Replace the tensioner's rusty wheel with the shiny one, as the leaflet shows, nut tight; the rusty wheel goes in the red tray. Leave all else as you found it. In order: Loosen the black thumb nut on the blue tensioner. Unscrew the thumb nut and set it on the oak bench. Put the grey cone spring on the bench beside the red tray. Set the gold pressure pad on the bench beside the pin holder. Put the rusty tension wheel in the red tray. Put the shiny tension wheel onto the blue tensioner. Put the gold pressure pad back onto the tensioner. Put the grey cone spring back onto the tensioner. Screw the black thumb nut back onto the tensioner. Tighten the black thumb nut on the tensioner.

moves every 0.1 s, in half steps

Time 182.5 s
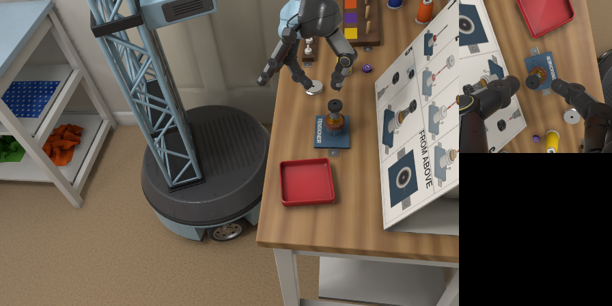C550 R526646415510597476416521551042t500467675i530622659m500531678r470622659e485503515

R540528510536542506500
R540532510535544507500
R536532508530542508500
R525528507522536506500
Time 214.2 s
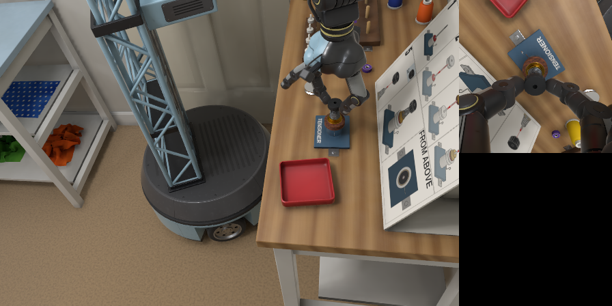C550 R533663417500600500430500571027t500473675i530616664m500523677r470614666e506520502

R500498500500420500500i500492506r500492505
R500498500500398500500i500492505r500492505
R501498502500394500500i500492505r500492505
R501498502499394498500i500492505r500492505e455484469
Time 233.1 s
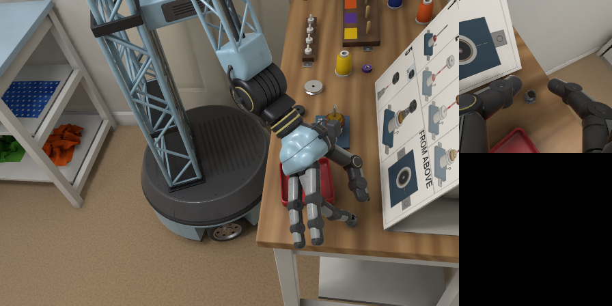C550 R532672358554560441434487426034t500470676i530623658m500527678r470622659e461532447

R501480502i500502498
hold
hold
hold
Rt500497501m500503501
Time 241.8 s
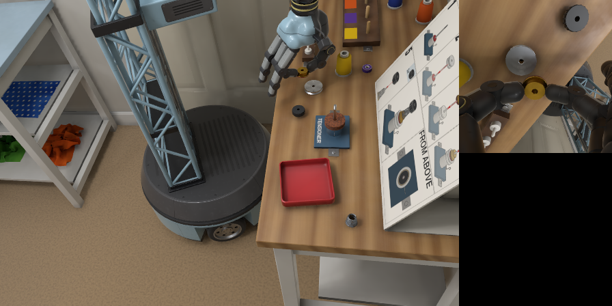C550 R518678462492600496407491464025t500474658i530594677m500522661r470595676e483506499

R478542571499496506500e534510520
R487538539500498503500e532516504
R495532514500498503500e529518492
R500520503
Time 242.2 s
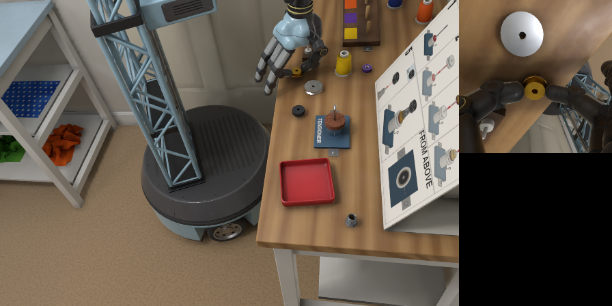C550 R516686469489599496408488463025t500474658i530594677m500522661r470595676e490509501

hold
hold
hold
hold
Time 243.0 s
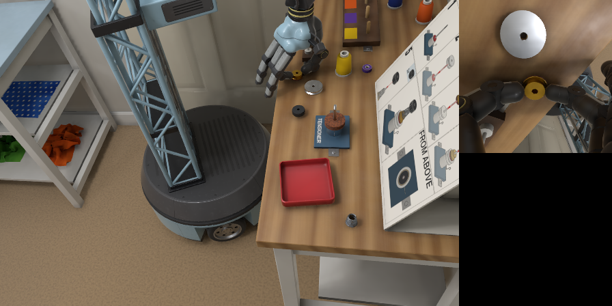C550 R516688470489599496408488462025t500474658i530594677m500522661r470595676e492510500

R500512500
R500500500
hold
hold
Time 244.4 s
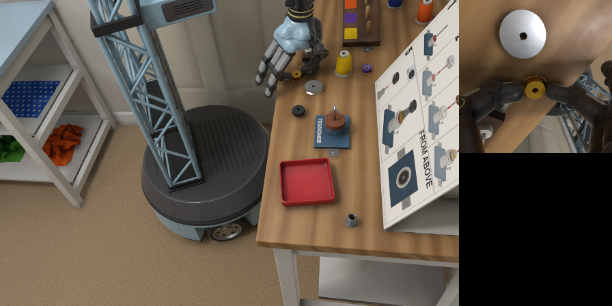C550 R516688470489599496408488462028t500473658i530594677m500524661r470595676e492511500

R500498500t500496500i500517491m500505499r500517491
R500488500t500498500i500519489r500520489
R500474500i500518489m500502500r500518488
R500456500i500514489r500511491
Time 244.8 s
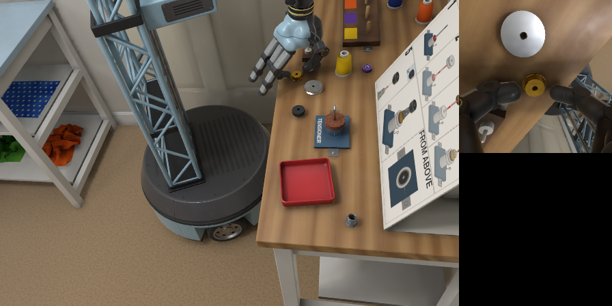C550 R516685470489599496408488462035t500470657i530613666m500528660r470616665e490509501

R500442500i500510492r500505496
R500436500i500506494r500506495
R500440500i500504497r500504496
R500452500r500505496
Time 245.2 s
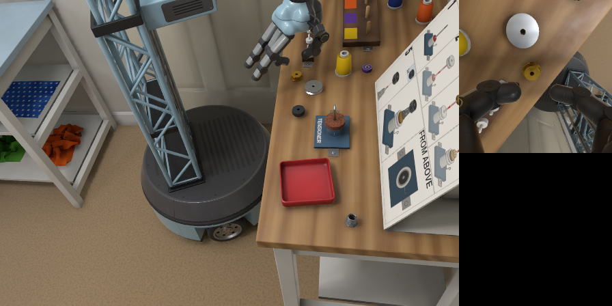C550 R516673470490599495408489463035t500470657i530624658m500528660r470618663e481502507

R500468500
R500484500r500504497
Rr500505496
Rr500504496
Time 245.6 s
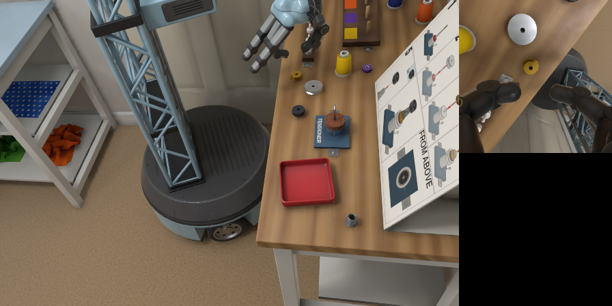C550 R516669470489599496408488462035t500470657i530625657m500528660r470622660e477500509

hold
Rr500503497
Rt500498503m500502502r500505496
Rt500486513m500515512
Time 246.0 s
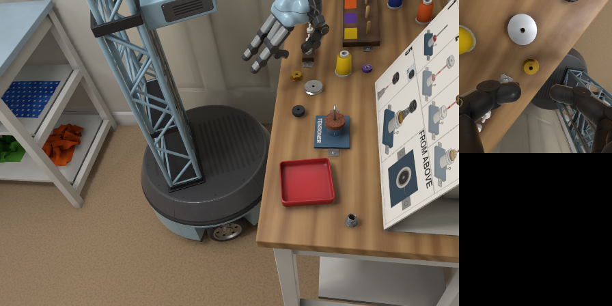C550 R516669470489599496408488462036t500469658i530625657m500529661r470622659e477500509

Rt500464521m500538519r500503497
Rt500450516m500548515
Rt500456507m500540506
Rm500527498
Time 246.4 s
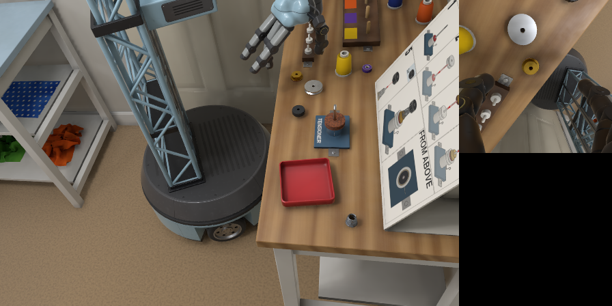C550 R516669470489599496408488462131t500423679i530625657m500577680r470625657e477500509

Rt500484497
hold
Rm500502500
R493500500498498497500t500502499m500496500
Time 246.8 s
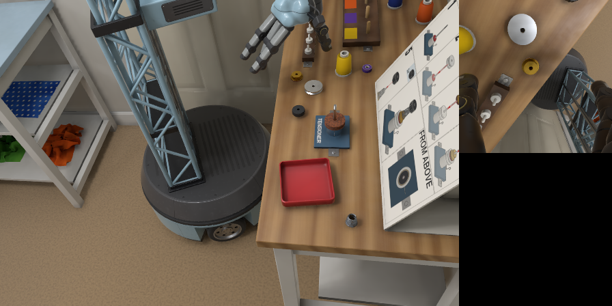C550 R516669470489599496408488462152t500408676i530625657m500591678r470625656e477500509

R481500501495496494500t500507499m500492500
R471498491490494490500t500509500m500489500
R471498474483490483500t500510500m500490500
R479500454479488478500t500510500m500490500
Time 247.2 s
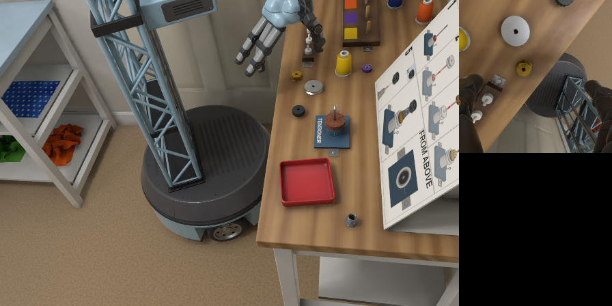C550 R511669467497599489409492459138t500417676i530624657m500578678r470625656e473498511

R491500440475486476500t500508500m500490500
R503500426475486476500t500507499m500489499
R515500419472488476500t500506499m500489500
R521500410471488477500t500507499m500489500
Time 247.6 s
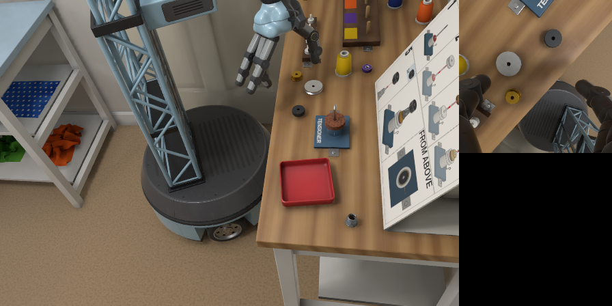C550 R512669453515595474413500451115t500427676i530624657m500565678r470625656e472498510

R527500408471488477500t500507500m500489500e562526497
R530502406472488478500t500508500m500489500
R534504408470490480500t500509500m500489500
R538506413467490479500t500509500m500489500
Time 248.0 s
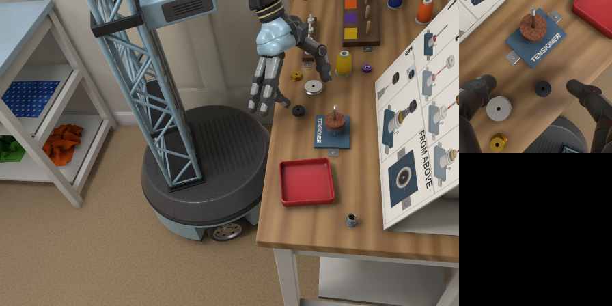C550 R518670435531586459418503443094t500435676i530624657m500552678r470625656e484504507

R543508419467488479500t500509500m500488500
R544510431469490481500t500509500m500490500
R546512444473492483500t500510500m500495500
R542512467478492487500t500509500m500497500
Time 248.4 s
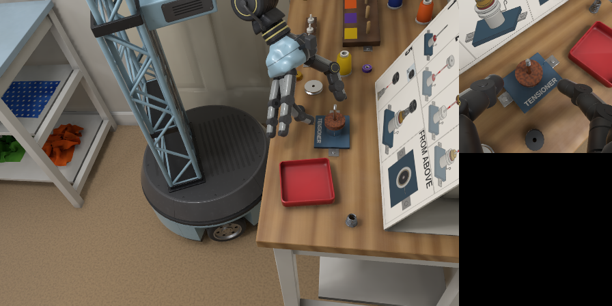C550 R527671421545572447422501437072t500445676i530624657m500540678r470625656e499514502

R536510481483494490500t500510500
R521508492490498493500t500510500
R512504499495500496500t500501500m500496500r500499501e525518504
Rt500503499i500498502m500491498r500495504
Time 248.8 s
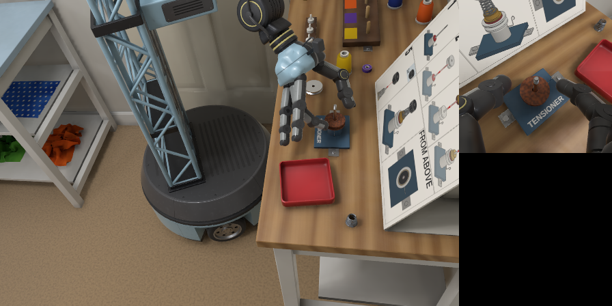C550 R533673418550565443424500435061t500455676i530624657m500539678r470625657e506520500

Rt500502500i500500499m500499500r500500501
Rt500501500m500501500
R500502500t500504500i500502498m500505501
R498508501i500503497
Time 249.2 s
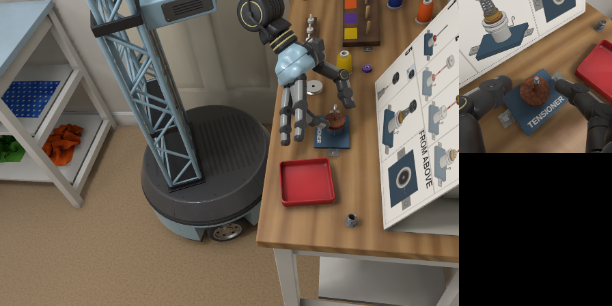C550 R533673418550565442424500435058t500456676i530620661m500537678r470624657e507521501

R498518501i500503497
R497522502i500505496
R498522501
hold
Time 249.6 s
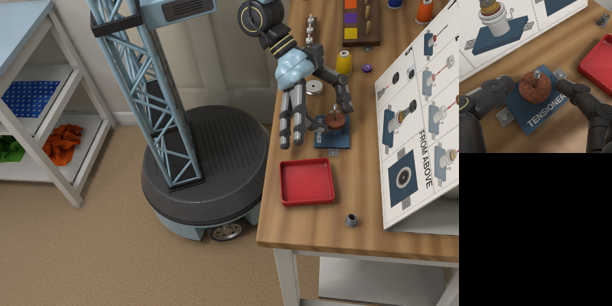C550 R532677418550565442424500435057t500459676i530622660m500538678r470624657e510524499

R500504500
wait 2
Rt500503500i500501499m500497500
Rt500505500m500495500
Rm500495500
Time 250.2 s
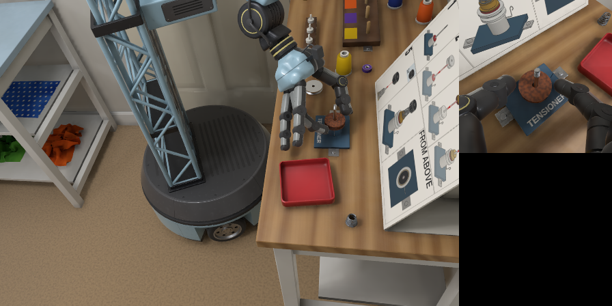C550 R532677418550565442424500435051t500461676i530623659m500535678r470624657e511524499

Rt500505500i500502498m500495500
Rt500505500m500495500
Rt500505500m500495500
Rt500505500m500495500
Rt500501499m500497499
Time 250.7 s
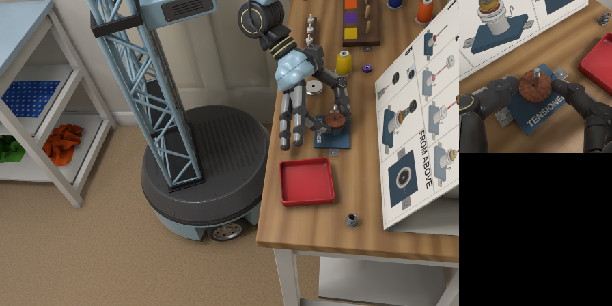C550 R532677418550565442424500435042t500466676i530622660m500531679r470624657e511524499

Rt500504499i500501499m500493498r500497503
Rt500507498i500496503m500488496r500493506
R500492500i500493506r500493506
R500476500t500508498i500492506m500488497r500492506
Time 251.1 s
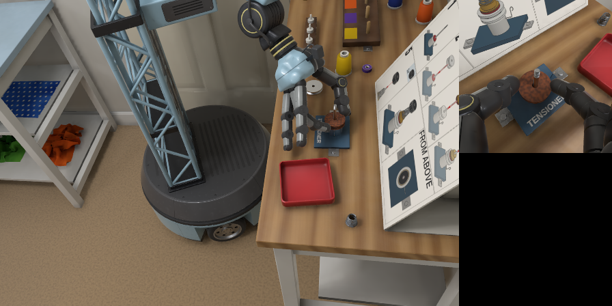C550 R532676418550565442424500435040t500467676i530615665m500530678r470618663e510524499

R500456500i500494504r500492506
R500438500i500495503r500492506
R500430500i500494504r500492505
R500426500i500493504r500492505e432442540
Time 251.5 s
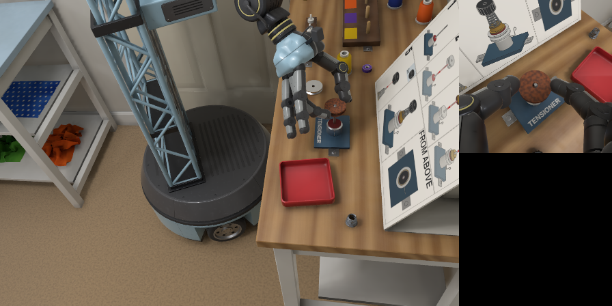C550 R532664418550565442424500435040t500467675i530608670m500530678r470608670e501515504

R490446483501500502500i500493504r500492505e447460522
R473482450502504506500r500492504
R457518417503506510500i500495502
R449540403505506514500
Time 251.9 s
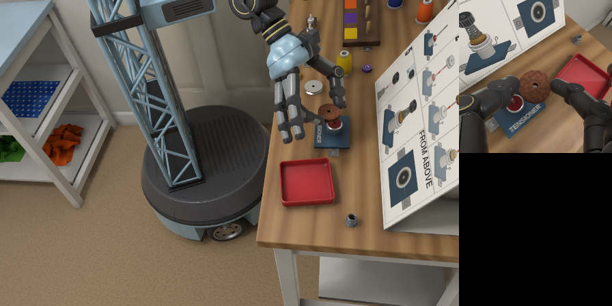C550 R527662407545568442423497437040t500467675i530600674m500530678r470599674e494511502

R445544401505506514500i500496502r500495502
R445546401505508514500i500495502
R451546409504508512500e512542429
R458544422503506510500e512542439
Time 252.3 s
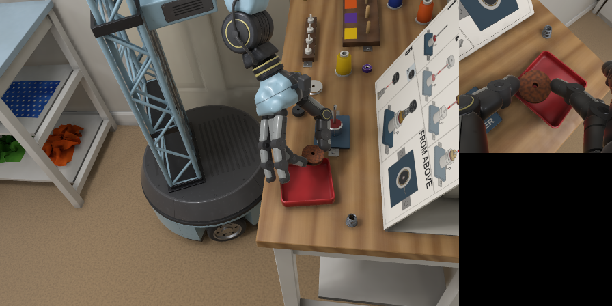C550 R516672388536574443420493440040t500467675i530595676m500530678r470595676e496519486

R467536442501506509500e513536453
R478530464502504506500e513528471
R491520484501502504500e514518485
R498510494
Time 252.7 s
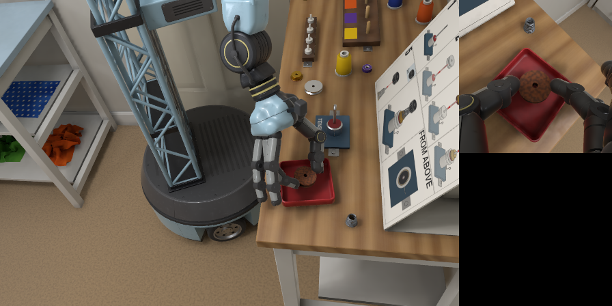C550 R512677381532576443419490442040t500467675i530594676m500530678r470595676e498525479

hold
hold
hold
R498500501500502500500
R500506500
